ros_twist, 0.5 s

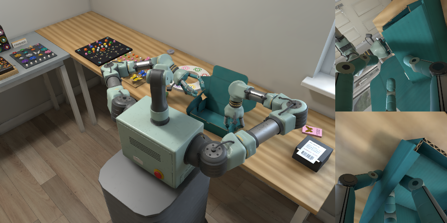R 456 -93 28, 0 0 -100, 0 100 0, 7, tips 0 -24 145, 5 0 145, -5 0 146. L 455 118 161, 0 -92 -39, 0 39 -92, 53, tips 0 35 146, 30 -18 147, -30 -17 147. Base. Camera -520 -487 1032, 58 48 -66, 62 -78 -3

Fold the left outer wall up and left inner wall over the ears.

right_twist: {linear: {x: 0.000, y: 0.000, z: 0.000}, angular: {x: 0.00, y: 0.00, z: 0.00}}
right_gripper: {position: 0.024}
right_thumb: {thumb_x: 0.000, thumb_y: 0.000, thumb_z: 0.000}
right_index: {index_x: 0.000, index_y: 0.000, index_z: 0.000}
right_middle: {middle_x: 0.000, middle_y: 0.000, middle_z: 0.000}
left_twist: {linear: {x: 0.001, y: 0.156, z: -0.043}, angular: {x: 0.30, y: 0.00, z: 0.00}}
left_gripper: {position: 0.053}
left_thumb: {thumb_x: 0.000, thumb_y: 0.000, thumb_z: 0.000}
left_index: {index_x: 0.000, index_y: 0.000, index_z: 0.000}
left_middle: {middle_x: 0.000, middle_y: 0.000, middle_z: 0.000}
cmd_vel: {linear: {x: 0.000, y: 0.000}, angular: {z: 0.000}}
